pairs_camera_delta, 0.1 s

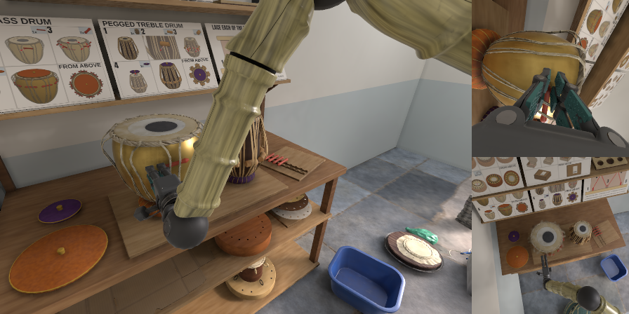R -215 43 647, -51 -41 76, 2 -88 -47, 11. Base. Camera 581, 1 -89 -46

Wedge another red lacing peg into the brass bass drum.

position x=-1 y=+0 z=+3 rotation rx=-0.6 ry=-0.3 rz=+0.1 grip=-11 | base forward=+0 left=+0 turn_left=+0.0
